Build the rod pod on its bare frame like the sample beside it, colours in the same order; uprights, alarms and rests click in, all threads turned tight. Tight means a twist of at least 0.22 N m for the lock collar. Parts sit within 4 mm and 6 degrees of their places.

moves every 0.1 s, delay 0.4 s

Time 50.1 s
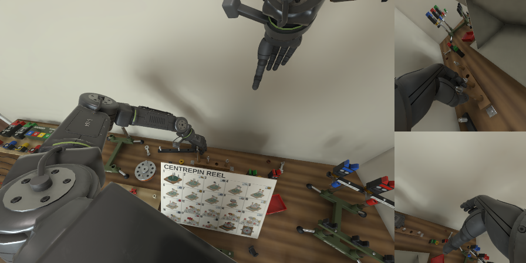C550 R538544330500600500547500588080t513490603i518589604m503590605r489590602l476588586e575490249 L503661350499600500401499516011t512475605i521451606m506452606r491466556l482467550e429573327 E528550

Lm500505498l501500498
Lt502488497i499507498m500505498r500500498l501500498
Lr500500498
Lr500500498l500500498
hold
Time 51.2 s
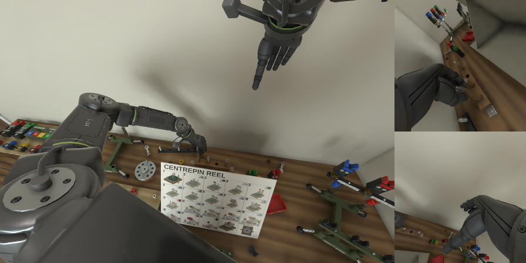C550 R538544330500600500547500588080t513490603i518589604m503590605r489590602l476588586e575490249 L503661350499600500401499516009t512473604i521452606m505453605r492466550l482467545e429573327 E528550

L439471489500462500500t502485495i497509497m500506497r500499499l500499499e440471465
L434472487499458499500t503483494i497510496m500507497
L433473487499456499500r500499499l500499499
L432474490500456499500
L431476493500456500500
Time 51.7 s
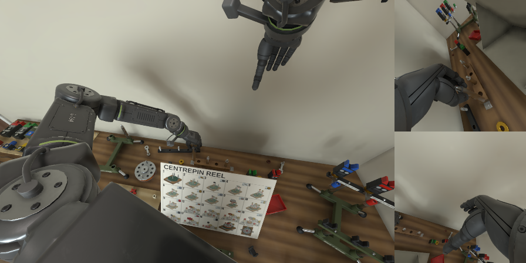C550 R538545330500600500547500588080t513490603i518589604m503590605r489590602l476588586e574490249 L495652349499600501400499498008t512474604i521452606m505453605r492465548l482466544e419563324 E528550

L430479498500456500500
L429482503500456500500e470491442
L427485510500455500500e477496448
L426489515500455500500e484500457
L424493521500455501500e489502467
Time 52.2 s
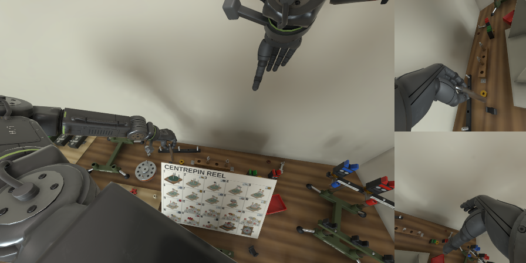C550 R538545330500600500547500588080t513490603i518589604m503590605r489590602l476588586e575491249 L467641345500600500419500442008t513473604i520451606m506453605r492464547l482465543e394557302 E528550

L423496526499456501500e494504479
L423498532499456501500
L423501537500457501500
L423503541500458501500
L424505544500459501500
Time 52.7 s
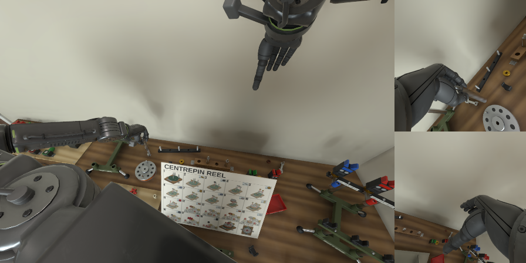C550 R539545330500600500547500588080t513490603i518589604m503590605r489590602l476588586e575491249 L437635350501600500469500405008t513473604i520451606m506453605r492464547l482465543e384554281 E528550

L425506546500459501500
L427507547500459501500
L428507546500460501500
L433509543500463501500
L447511535501470502500
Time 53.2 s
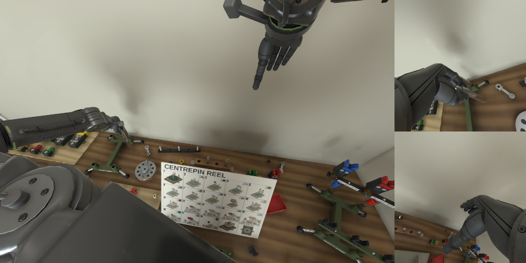C550 R539544330500600500547500588080t513490603i518589604m503590605r489590602l476588586e575491249 L406636365501600499528499404008t513473604i520451606m506453605r492464547l482465543e385555282 E528550

L464512525501479502500
L481509515501488502500
hold
hold
Lt501484495
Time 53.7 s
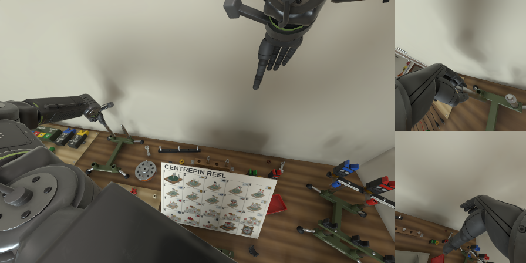C550 R539544330500600500547500588080t513490603i518589604m503590605r489590602l476588586e575490249 L377641382502600498574497432008t513473604i520451606m506453605r492464547l482465543e394556302 E528550

hold
hold
hold
hold
L502498498
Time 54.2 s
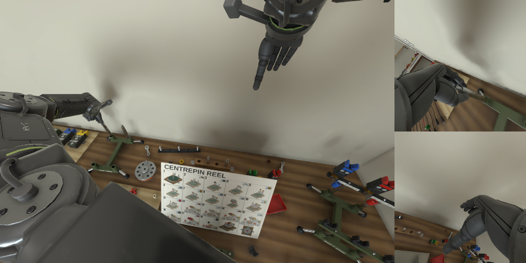C550 R539544330500600500547500588080t513490603i518589604m503590605r489590602l476588586e575490249 L371643386501600499580499441008t513473604i520451606m506453605r492464547l482465543e399559308 E528550

L502498498
hold
hold
hold
L501499498
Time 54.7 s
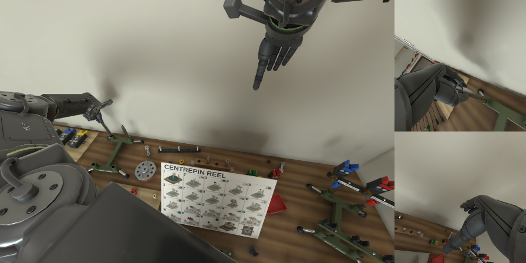C550 R539544330500600500547500588080t513490603i518589604m503590605r489590602l476588586e575490249 L372644386500600499580499440008t513473604i520452606m506453605r492464547l482465543e400559308 E528550

L500500499
L500502499500500501500
L500503499
L500503499500500502500
L500504498
L500505498
L501506498
L501506498
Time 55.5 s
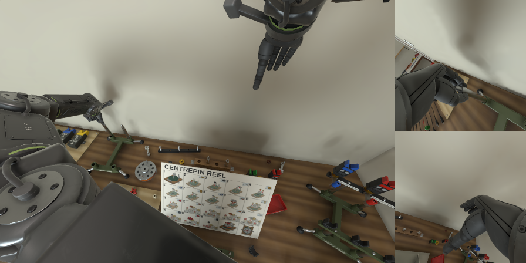C550 R539544330500600500547500588080t513490603i518589604m503590605r489590602l476588586e575490249 L372644386500600499580499440008t513473604i520452606m506453605r492464547l482465543e400559309 E528550

L501506498
L501506498
L501505498
L501505498
L501505498
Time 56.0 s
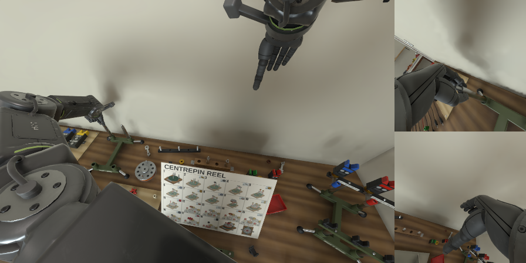C550 R539544330500600500547500588080t513490603i518589604m503590605r489590602l476588586e575490249 L371647387498600499580500440008t513473604i520452606m506453605r492464547l482465543e402560311 E528550

L501506498
L501506498
L501506498
L501505498
L501504498
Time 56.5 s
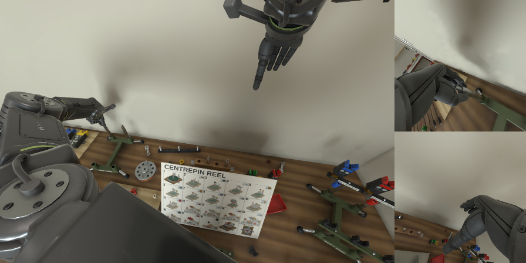C550 R539544330500600500547500588080t513490603i518589604m503590605r489590602l476588586e575490249 L371650386498600499580500440008t513473604i520452606m506453605r492464547l482465543e403562312 E528550

hold
L501498498
Lt502483494m499506497
hold
hold
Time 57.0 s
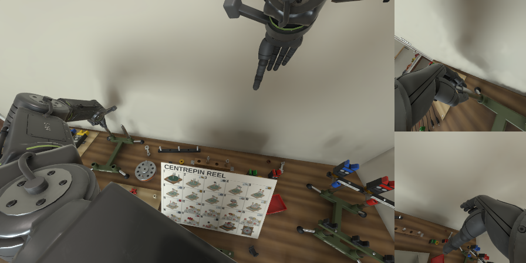C550 R539544330500600500547500588080t513490603i518589604m503590605r489590602l476588586e575490249 L371653387498600499580501440008t512473604i520452605m506454605r492464547l482465543e405564313 E528550

hold
hold
Lt502490497i499506498m499504498
L501499498500499500500t500498500i500501500m500501500
Lt500501500i500499500m500499500
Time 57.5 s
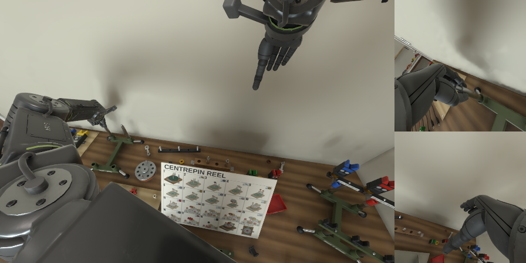C550 R539544330500600500547500588080t513490603i518589604m503590605r489590602l476588586e575490249 L371653387498600499580500440008t512473604i520452606m506453605r492464547l482465543e405564313 E528550

L500499498500500500500t500501500i500499500m501498500
Lt500502500i500498500m500498500
L500498498t500502500i500497500m500497500
L501493498t500504500i499494500m500493500r500500501l500501502
L502488498501500499500t500502500r500501503l500501503
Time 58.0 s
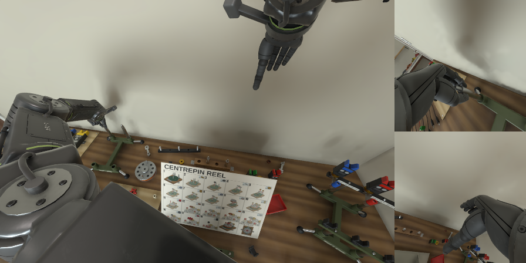C550 R539544330500600500547500588080t513490603i518589604m503590605r489590602l476588586e575490249 L371653387499600499581500441010t512475605i520451606m505453606r492464547l482465543e405564313 E528550

L503484498t501500500i500497500r500503504l501502505
L503484498t500499500r500501505l500500503
L502488498501500499500t500499500l500500503
Lr500500502
L501497498r500500502
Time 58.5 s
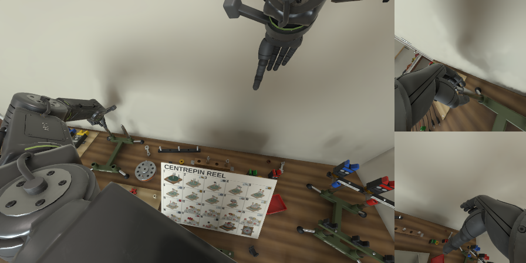C550 R539544330500600500547500588080t513490603i518589604m503590605r489590602l476588586e575490249 L371651386499600499580500441020t512478605i520445606m506446605r492465548l481466544e404563313 E528550

L501498499l500500501
Lr500500502l501501502
hold
Lt500494500i500507500m500505500
hold
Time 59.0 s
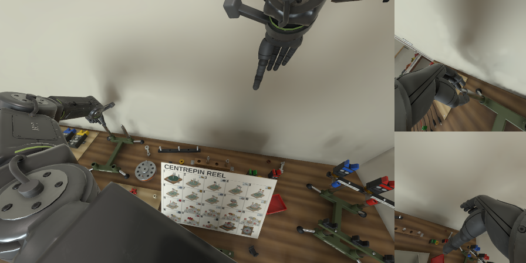C550 R539544330500600500547500588080t513490603i518589604m503590605r489590602l476588586e575490249 L372648387500600500580500441020t512477605i520444606m506445605r492466554l482466549e402561311 E528550

Lt500494500i500507499m500506500
Lt500497499m500502499
Lt501490497i499506498m499505498r500500499l500500499
Lt500497499i499501499m500502499r499500500
Lt501491497i499504498m500505498r500500499
Lt502484493i498508497m499508496r500500497l500500498
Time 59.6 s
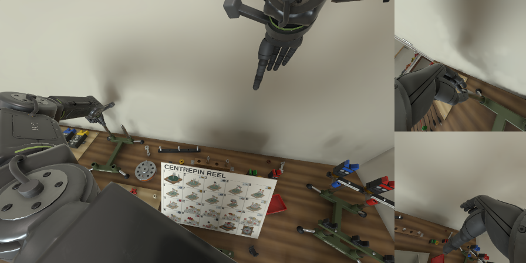C550 R539544330500600500547500588080t513490603i518589604m503590605r489590602l476588586e575490249 L372647387500600500580500441009t513472605i520451606m506450605r492466555l482467550e402561311 E528550

Lt502481492i498509497m499509496
Lm499509496l501500498
Lt501484493m500510496r500500498l501499498
Li499507497r500500498
Lt500488495i500506498m500508497r500500498l500500498
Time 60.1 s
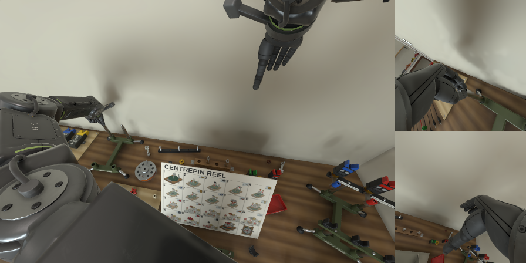C550 R539544330500600500547500588080t513490603i518589604m503590605r489590602l476588586e575490249 L372647387500600500580500441001t513467603i519454604m505452604r492466554l482467549e402561311 E528550

Lt500490496i500504498m500507497r500500498l500500498
L501500498t499493498i500502499m500505498r500500498
L501502498t499497499i499500500m500503498r500499498l500500498
L501504498t499499500i500499501m500502499l500499499
L501505498r499498500l500499500
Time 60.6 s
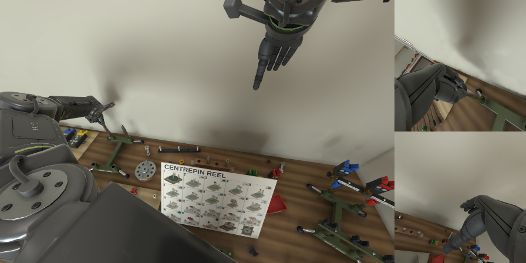C550 R539544330500600500547500588080t513490603i518589604m503590605r489590602l476588586e575490249 L372647387500600500580500441000t513466603i519455604m505452605r492466551l483466546e402561311 E528550

L501507498t499497499m500503499
L500509498t499496498
L500511498
L500513499t501495499i500499501m500501500r500500501l500500501
L500514499t501491498i500500501m500502500
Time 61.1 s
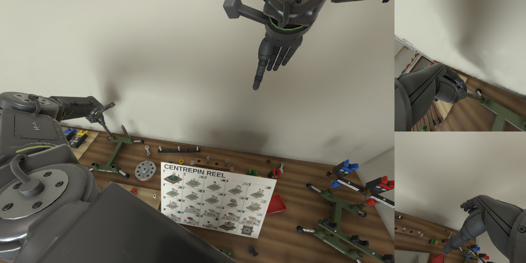C550 R539544330500600500547500588080t513490603i518589604m503590605r489590602l476588586e575491249 L372648387500600500580500441001t513468604i519456604m505453604r492465548l482466544e402561312 E528550

Lt502487496i500501500m500504499r500500499l500500499
Lt501488496m500503499
Lt501491497i500499500m500502499r500499498
Lt501494498i500498501m500501500
Lt500495498i500497501m500500501r500500501
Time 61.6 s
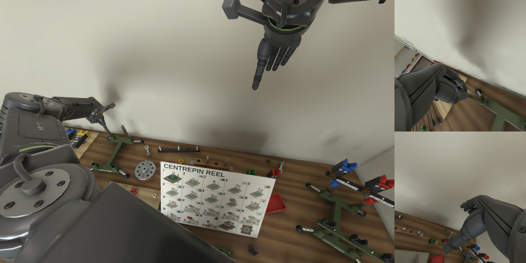C550 R538545330500600500547500588080t513490603i518589604m503590605r489590602l476588586e574491251 L371648388500600501581501441001t512470604i519458604m505454604r491465549l482465545e402562313 E528550

Lt500496499i500498501l500500501
L500510499t500498500i500499500m500500501r500501500
L500508498t501500500m500499500r500500499l500500499
L500506498t500501500i500498500m500498500l500500499
L500503498t500502500i500497501m500497501
Lt500503500i501496501m500496501
L500501498t500506500i501491502m500492502r500500501l500500501
L500497498t500507500i501487503m501489502r500500503
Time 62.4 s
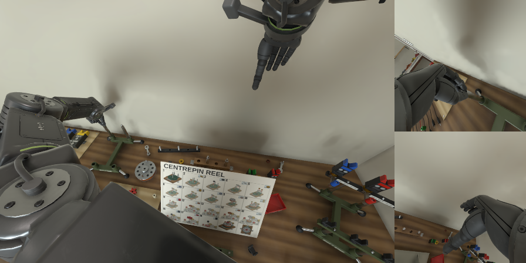C550 R538544330500600500547500588080t513490603i518589604m503590605r489590602l476588586e574491251 L371648388499600501581501441002t512470605i519458602m505455603r491465548l481465544e402562313 E528550

L500492498i501485503m501488503r500501503l501501504
L499485498499501500500t500502500i501486503m501489503r500503504l501501503
L500480499i500497501m500499501r500502503
L501483499499501499500t500499500i500502500m500503500r500501503l500500501
Ll500500501
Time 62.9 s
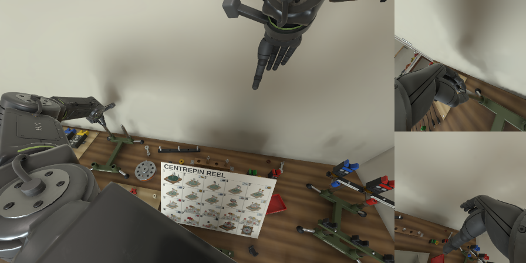C550 R538544330500600500547500588080t513490603i518589604m503590605r489590602l476588586e575491249 L372648387500600500580500441012t512476604i519453603m505450603r491465549l481465544e402561312 E528550

Ll500500501
Lr500500501l500500501
Ll500500501
Lr500499501
Ll501500501
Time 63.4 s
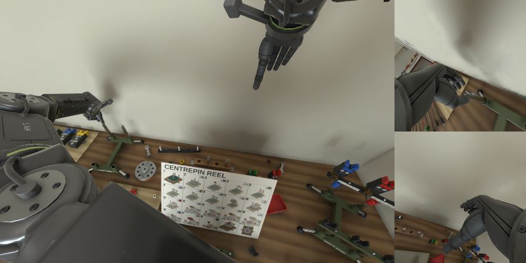C550 R539544330500600500547500588080t513490603i518589604m503590605r489590602l476588586e575490249 L372643387501600499580499440021t512477604i520444605m505444605r492467554l482466547e400559309 E528550

L501498497
hold
L500498497
Ll500501501
hold
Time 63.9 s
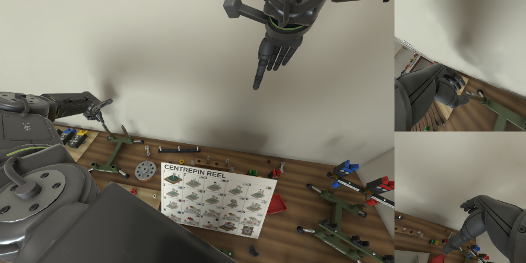C550 R539544330500600500547500588080t513490603i518589604m503590605r489590602l476588586e575490249 L372643387501600499580498440020t512477604i520444605m505444605r492466555l482467549e400559309 E528550

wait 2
L512489495500505500500t500505500i500496500m500496500
L525480492500511500500
L546476486501520500500m500496500
L562480481501528500500
L575487478501533500500
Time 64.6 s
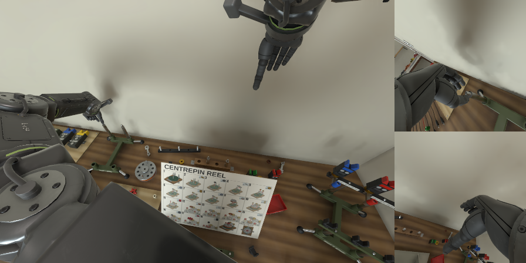C550 R539544330500600500547500588080t513490603i518589604m503590605r489590602l476588586e575490249 L372643387501600499580498440020t512477604i520444605m505444605r492466555l482467550e400559309 E528550

L580493477500536500500
L583497478500537499500
L583499478500537499500
L582500477500537499500
L582500476500537499500
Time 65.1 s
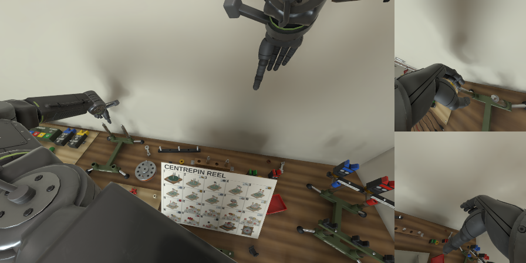C550 R539544330500600500547500588080t513490603i518589604m503590605r489590602l476588586e576490249 L389636382500600499560499420029t512482604i520440605m506440605r492466555l482467550e392555298 E528550

L582500476500538499500
L583500476500538499500
L583500476499538499500
L583500476499537499500
L583500477500537499500
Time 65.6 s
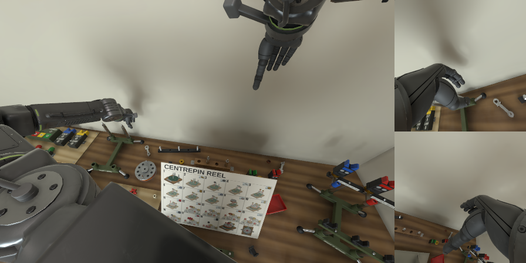C550 R539544330500600500547500588080t513490603i518589604m503590605r489590602l476588586e575490249 L422635374499600500513500401029t512482604i520440605m506440605r492466555l482467550e390555295 E528550

L583501477500537499500e524506533
L583500477500537499500e530504537
L583499476500537500500
L582499476500537500500
L581500476500537500500
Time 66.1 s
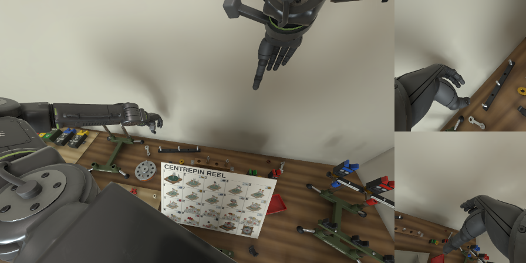C550 R539544330500600500547500588080t513490603i518589604m503590605r489590602l476588586e575490249 L456635365499600500461500408029t512482604i520440605m506440605r492466555l482467550e395556303 E528550

L581500477500537499500
L582500477500537499500e562496540
L582501477500537499500e568495537
L581504477500537500500
L578514478500535500500
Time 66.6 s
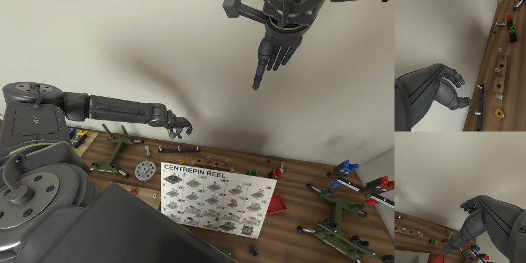C550 R538544330500600500547500588080t513490603i518589604m503590605r489590602l476588586e575490249 L489636357499600500420499439029t512482604i520440605m506440605r492466555l482467550e409558318 E528550

L573527479500533500500
L561545482500527499500
L546559485500520499500
L528562490500512499500
L514556494501506499500e528544488
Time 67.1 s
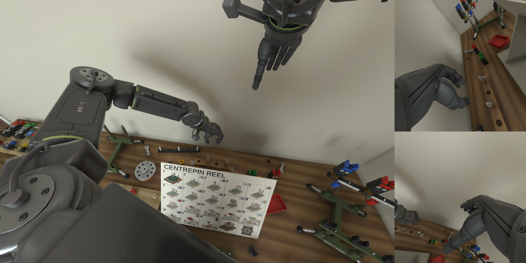C550 R538544330500600500547500588080t513490603i518589604m503590605r489590602l476588586e575490249 L522638348499600500401499488029t512482604i520440605m506440605r492466555l482467550e436557333 E528550

L504538497
L500520498
hold
L499501499500500500500
hold
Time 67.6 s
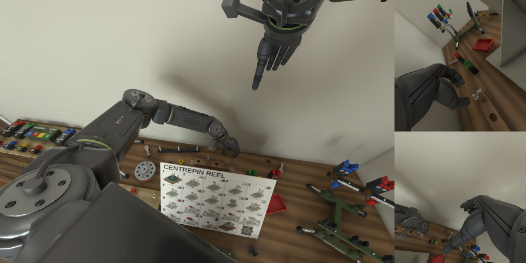C550 R538544330500600500547500588080t513490603i518589604m503590605r489590602l476588586e574490249 L540659343499600500401499516029t512482604i520440605m506440605r492466555l482467550e457576332 E528550

hold
hold
hold
L500499498
L500501498
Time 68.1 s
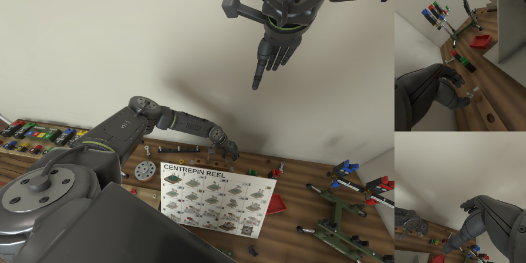C550 R538544330500600500547500588080t513490603i518589604m503590605r489590602l476588586e574490249 L540664343500600500401500517029t512482604i520440605m506440605r492466555l482467550e459579331 E528550

L500513498
L500526498
L500532498
L500529498
L500518499
L499509498
hold
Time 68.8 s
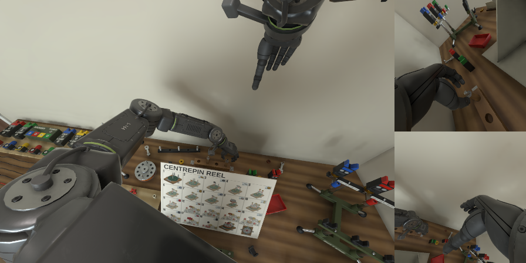C550 R538544330500600500547500588080t513490603i518589604m503590605r489590602l476588586e574490249 L540667343500600500401500517029t512482604i520440605m506440605r492466555l482467550e460582330 E528550

hold
L500499499
hold
Lt500495500i500504500m500505500
hold
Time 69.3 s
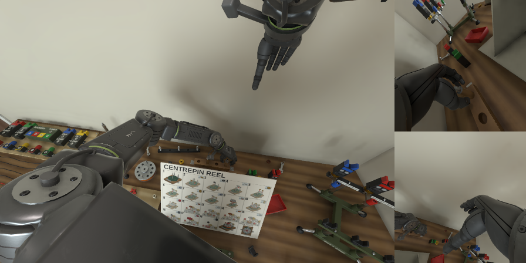C550 R538544330500600500547500588080t513490603i518589604m503590605r489590602l476588586e574490249 L540675343500600500401500517029t512482604i520440605m506440605r492466555l482467550e462589327 E528550

Li500504500m500505500
Lt500496500i500504500m500505500
Li500504500m500505500
Lt500497500i500504500m500505500
Lt500496500i500505500m500505500
Lt500496500i500505500m500505500
